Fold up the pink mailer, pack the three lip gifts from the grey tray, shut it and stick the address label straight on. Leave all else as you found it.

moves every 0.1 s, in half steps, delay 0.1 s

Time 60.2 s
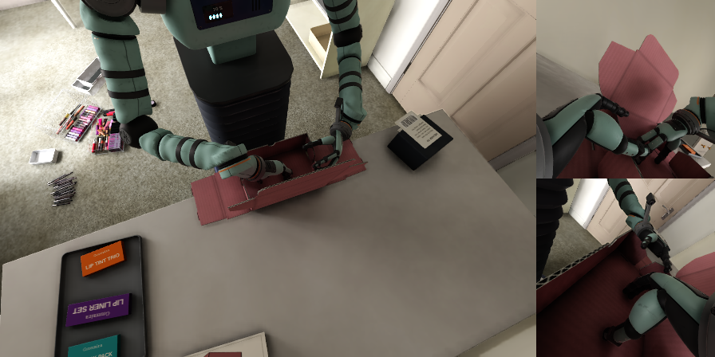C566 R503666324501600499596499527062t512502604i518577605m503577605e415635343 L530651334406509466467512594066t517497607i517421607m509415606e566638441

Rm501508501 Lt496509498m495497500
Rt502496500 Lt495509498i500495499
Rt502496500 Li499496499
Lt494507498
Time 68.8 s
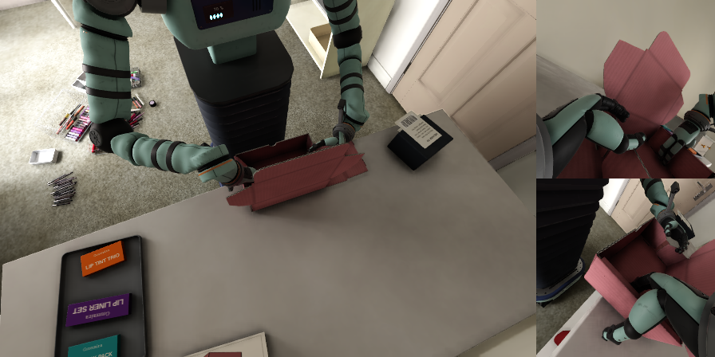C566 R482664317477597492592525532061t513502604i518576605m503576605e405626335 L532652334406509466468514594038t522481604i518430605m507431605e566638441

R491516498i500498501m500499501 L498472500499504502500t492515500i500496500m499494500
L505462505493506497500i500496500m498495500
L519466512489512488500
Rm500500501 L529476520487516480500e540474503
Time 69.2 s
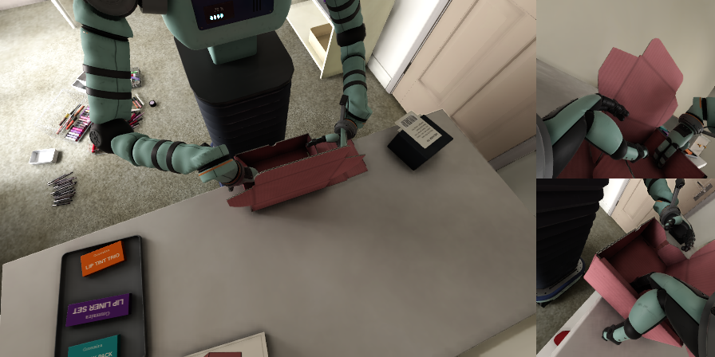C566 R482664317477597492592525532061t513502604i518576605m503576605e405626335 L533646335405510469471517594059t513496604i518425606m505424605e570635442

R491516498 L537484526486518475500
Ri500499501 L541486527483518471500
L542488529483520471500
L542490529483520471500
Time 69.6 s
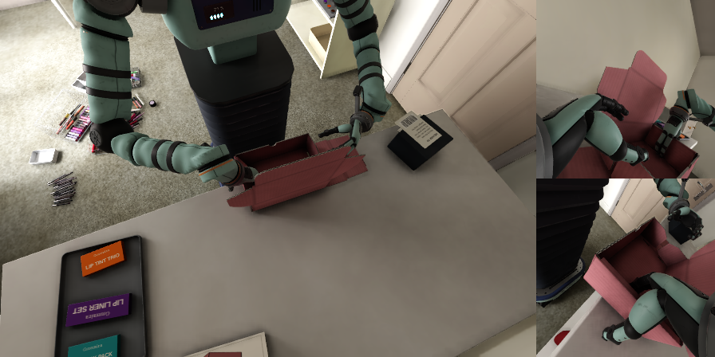C566 R482664317477597492591525532061t513502604i518576606m503576605e405626335 L542643342406526480489532594061t513497604i518424606m504424605e578629443

Rm500501501 L540494530481516472500
L538498530479512474500
L535508533478508474500
Ri499500500 L531516536474504475500
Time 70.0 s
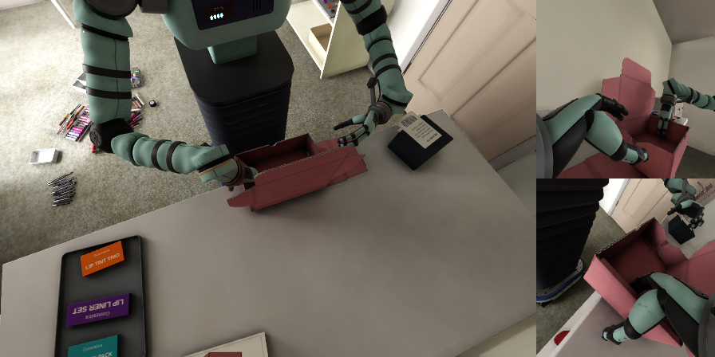C566 R482663317477597492591525532061t513502604i518576606m504576606e405626335 L552644349411543485507546589061t513497604i518424606m504424605e581626446

Ri500501500 L529520536472500478500
L527524537470498478500
Rm500502501 L527526537468498479500
L529524534468498479500
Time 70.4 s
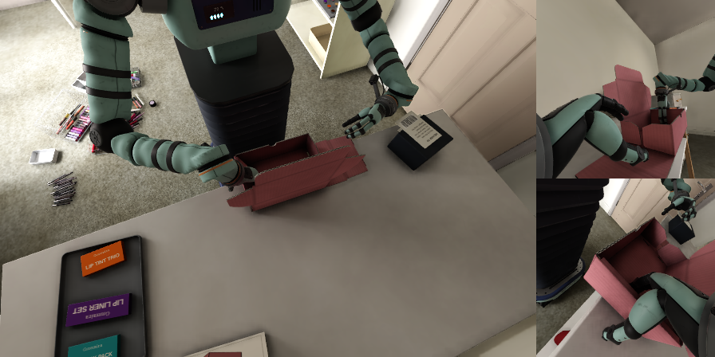C566 R482663317477597492591525532061t513502604i518576606m504576605e405626335 L559649357420553474516562576061t513497604i518424606m504424605e576628452

L531524534468496479500e465520517
L529526536468496479500e462522513
Rm500502500 L529526534471498480500e471514509
L531526534471498480500
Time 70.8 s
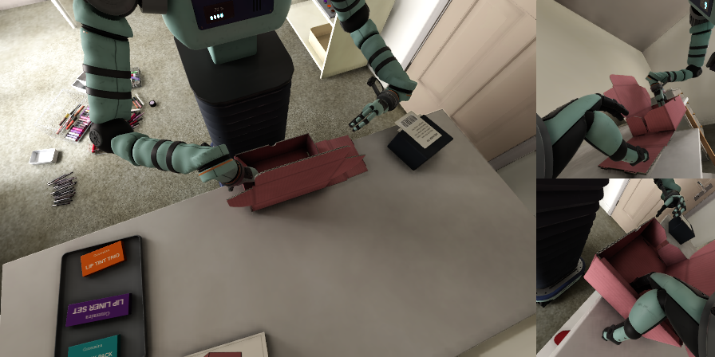C566 R482663317477597492592525532061t513502604i518576606m504576605e404626335 L566655365430557458526576560061t513497604i518424606m504424605e568632456

L530526532471496480500
L525530529473496482500
L519540520480498484500
Ri500501500 L513552513487500489500e483520471
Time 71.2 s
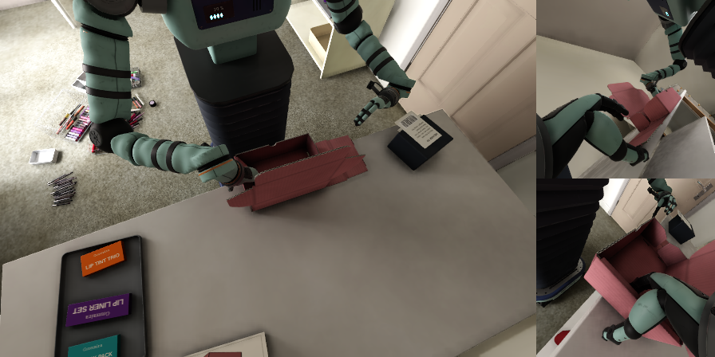C566 R482663317477597492592525532062t513502604i518576605m504577605e405626335 L573662372439556444536582544061t513497604i518424606m504424605e565634455

L503562505492500494500
L496568499
Rm500501501 L488562493e488516460
L478550487e478520460
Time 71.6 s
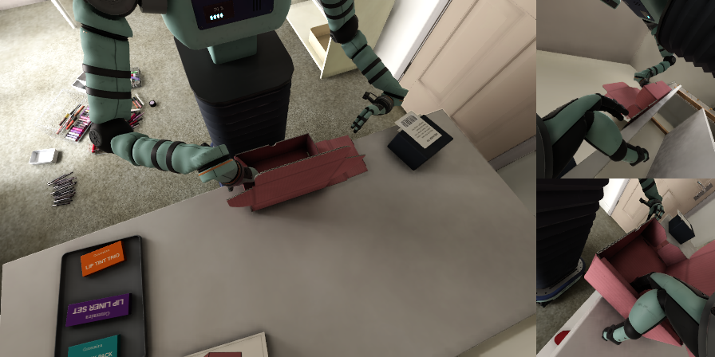C566 R482664317477597492592525532062t513502604i518576605m504577605e405626335 L574676373441555441539584539061t513497604i518424606m504424605e562638446

L469530481e475516473
L464514478e474512488
R491516498 L464502478
L467496481
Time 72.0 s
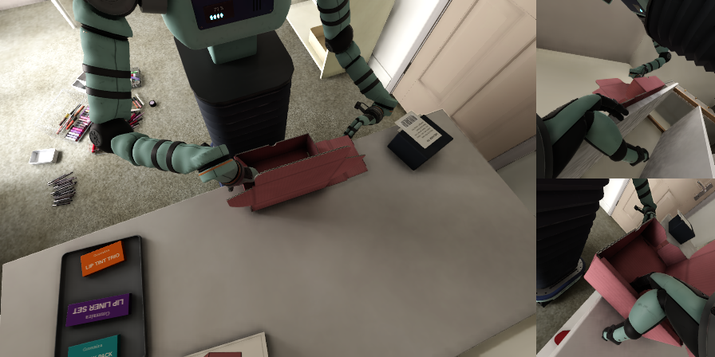C566 R482664317477597492591525532061t513502604i518576605m504577605e405626335 L567683369441555441539583539061t513497604i518424606m504424605e557641442

L481496488
hold
hold
hold
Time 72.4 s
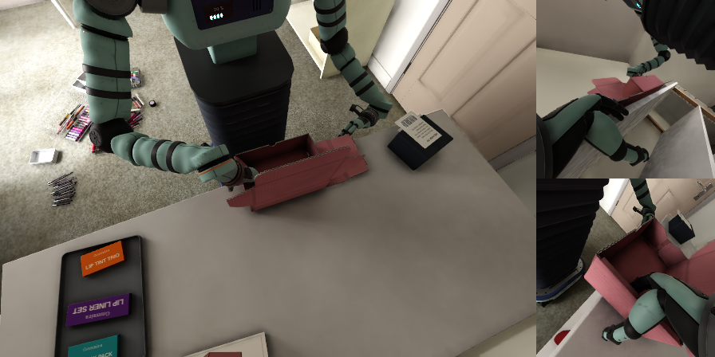C566 R482664317477597492591525532062t513502604i518576605m504577605e405626335 L564683367442556441539583540061t513497604i518424606m504424605e555642442

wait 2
L497496497
Lm499500499
hold
L498498499
Lm499499500
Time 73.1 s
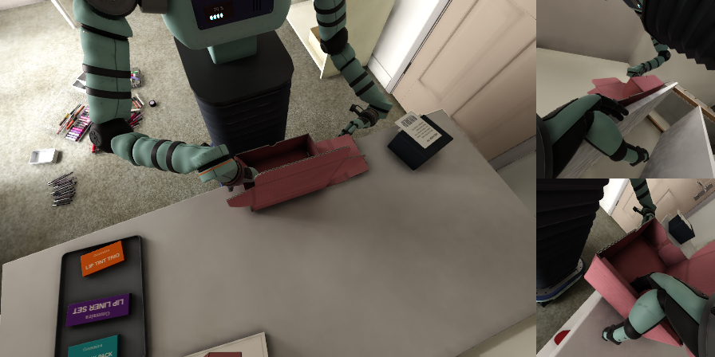C566 R482664317477597492591525532062t513502604i518576605m504577605e405626335 L564682367442556441539583540061t513497604i518424606m503424605e555642442

L498496499
L497484497
L499472494502502500500
L498460490502504500500m500499500
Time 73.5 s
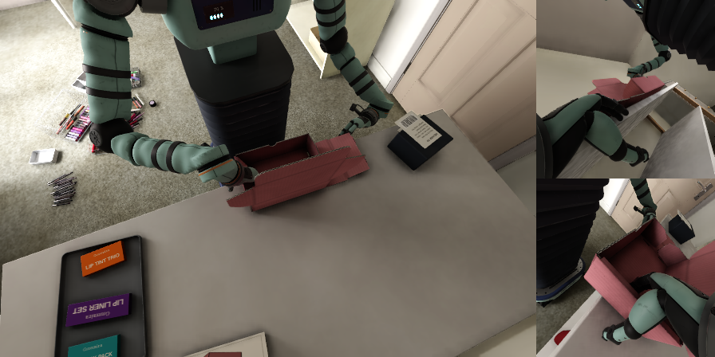C566 R482664317477597492591525532062t513502604i518576605m504577605e405626335 L564679366441556442539583540061t513498604i518424606m503424605e555642443

L497448488501508498500m501499501
L494442483501510498500
Rm499501502 L491440480501512498500
L487438472503516497500
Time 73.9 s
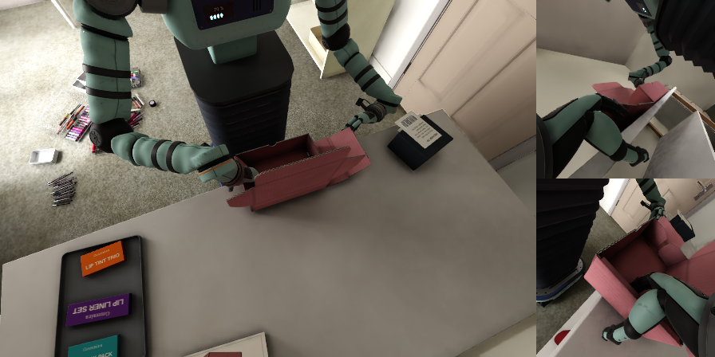C566 R482664317477597492591525532061t513502604i518576605m504577605e405626335 L563668363438558447544581538062t513498604i518424606m504423606e558640445

L481438463503518495500m500501500
L476440452504518493500
L474446444506516490500
L471452439506514490500m500499499
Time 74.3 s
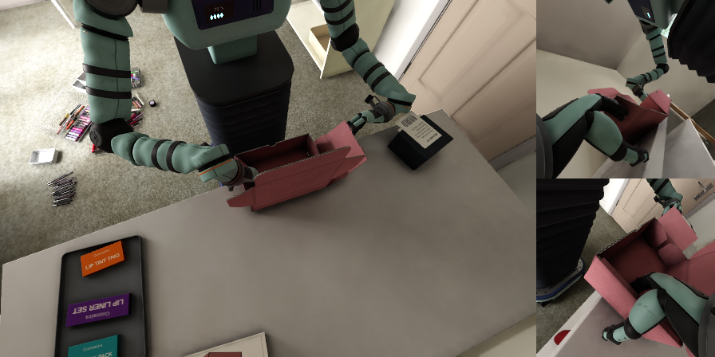C566 R482663317477597491591525532061t513502604i517576605m503576605e405626335 L559656354435563457553577534061t513498604i518424606m504425606e565638439

L469458438508514490500m500498499
L460464444506514490500
Ri500502500 L454470451504512491500i500499499m500498500
Rm500502501 L448478461503510493500m500500501
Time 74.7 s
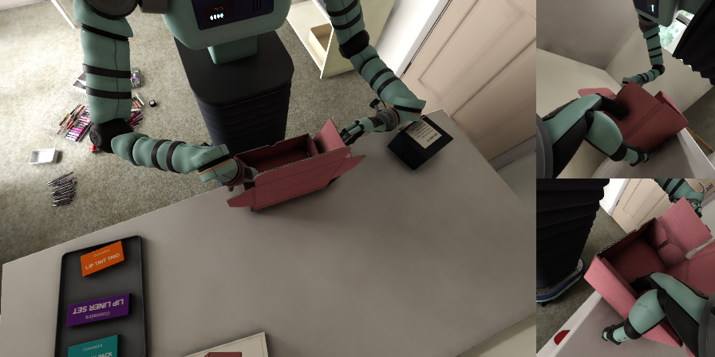C566 R482664317477597491591525532061t513502604i518576605m503576605e405626335 L551648342436570467562572532061t513498604i518425606m504423605e569637428

L446486470501508498500
L449496477501508498500m500501500
L454502480500508498500i499498500
L463510484501508496500i499497500e482508476
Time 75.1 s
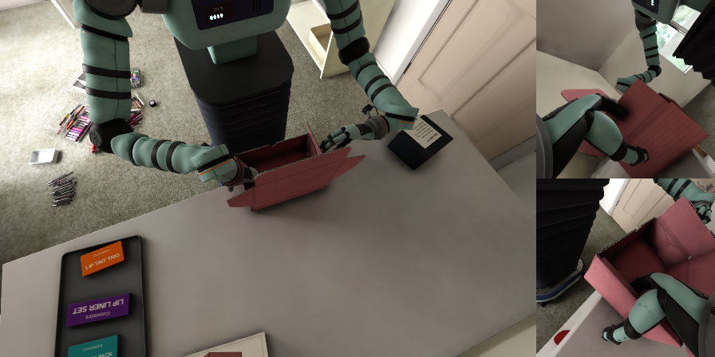C566 R482664317477597491591525532061t513502604i518576605m504576605e405626335 L540647337435571472565570528060t513498604i518426605m504424605e567638422

L468516487504508491500e487504478
L477518489507506484500i500496500
Ri500502501 L484518492509506477500i500499500
Rm499502501 L488518495509506469500i501501500m500498500
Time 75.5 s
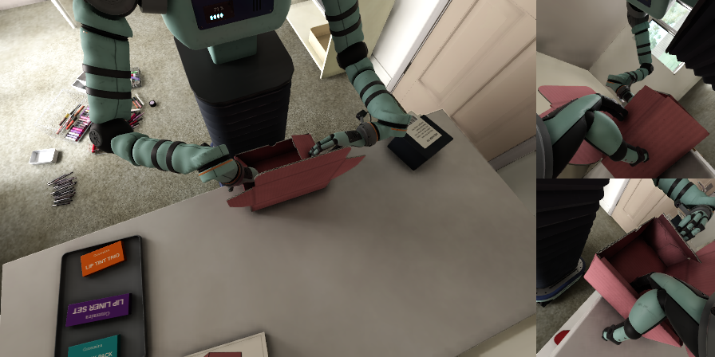C566 R482664317477597491591525532061t513502604i518576605m504577605e405626335 L536651335442579479574562527062t513498604i517422605m504425605e567638418

L493516497512504464500m500498501
L498514499512502464500
Ri500502500 L498512499512500464500i500501500
L498510499512500464500
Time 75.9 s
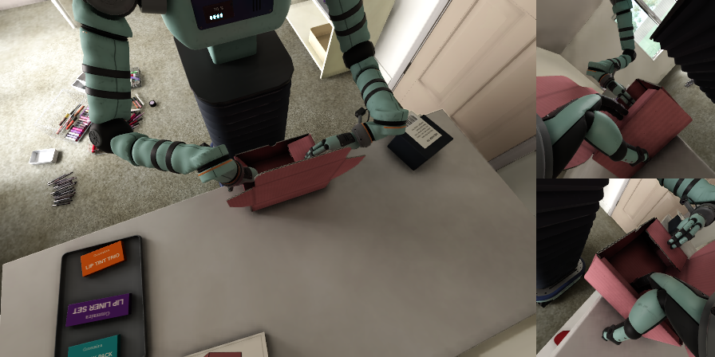C566 R482663317477597492592525532062t513502604i518576606m503577606e404626335 L536655335465593488588537530062t513498604i518423605m504422605e571635415

L500508498512500464500
Ri500502499 L500508498512500464500m499501500e513486476
L498506499512500464500e510486473
L498508499514500464500
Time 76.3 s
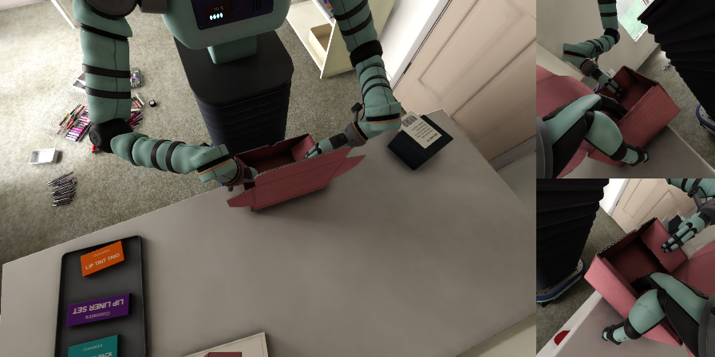C566 R482664317477597492591525532062t513502604i518577605m503577605e405626335 L537657335490599496594510533062t513498604i518423605m503423605e575631411

Rm500501501 L500508498514500464500m500501500
L498510499512500464500
L498512500511500467500i500501501
L498516500508500473500
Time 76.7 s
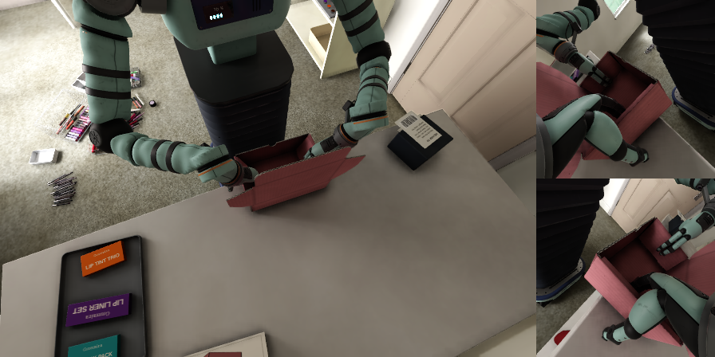C566 R482664316477597492591525532062t513502604i518577605m504577605e405626335 L537659335517598506593483532062t513498604i518423605m503423605e577627403

L498516500508500480500
L500514500i500502500
Rm499500501 L500514500501500496500
Lm501501501
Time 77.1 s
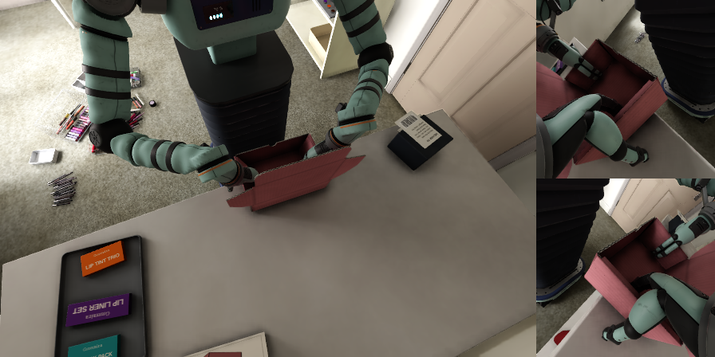C566 R482664316477597492591525532062t513502604i518577605m503577605e405626335 L537662335525596509591473532062t513498604i518423605m503423605e576626401

Ri499501501 L502506500
Rm500499502
hold
R493516497i500501500
R493514496495500505500i500501500 L506504501497502497500e495508505
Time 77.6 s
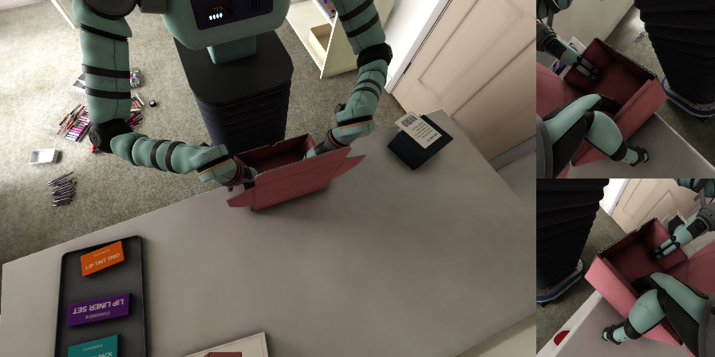C566 R482663317477597492592524532062t513502604i517577606m503577605e405626335 L537663335525596508591473532062t513498604i518423605m504423605e576627401

R490508492489500505500m500499501e496510511 L508502498493504496500i499502500m500502500
R487504489486498501500 L512502497488504495500i499503500
R489500486484498500500i499498500 L514502499486504493500
R487498489484498500500m499495500 L516502500486504493500m499504500
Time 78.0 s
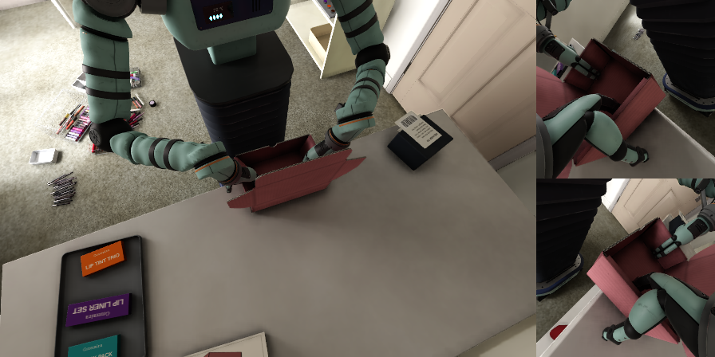C566 R481663315479596483592525531066t513502604i518581605m504581606e403628337 L538663334528596500591473531064t513498604i518421605m504421605e576628404

R486498491485498499500i500494501 L517502502486504495500i500506501
R482498494485498497500i500492501m500491500 L518502506488504495500i500508501
R481498496487498497500i500489501m500489500 L520502508488504495500i500510501m500508500
R483498496489498496500i500488501m500487499 L520502508488502495500i500512501m500510500
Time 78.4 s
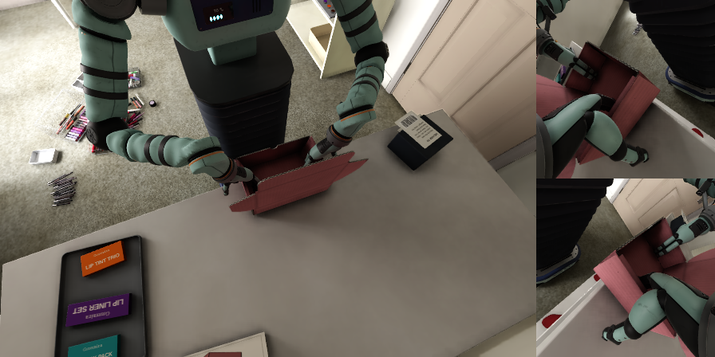C566 R478663313482595473592526530068t513502604i517583604m503583606e399628339 L541662334530595489592474530067t513498604i517418604m503418605e576630409

R483498496489496496500i500487501m500486499 L518502508488502495500i500513502m500511500
R485498495489496498500i500488501m500487499 L516502507491502496500i500514502m501511500
R486498493491498498500i500487501 L517502504493502496500i500515502m501512500
R492500485i500487501m500487498 L517502494i501515501m501512499
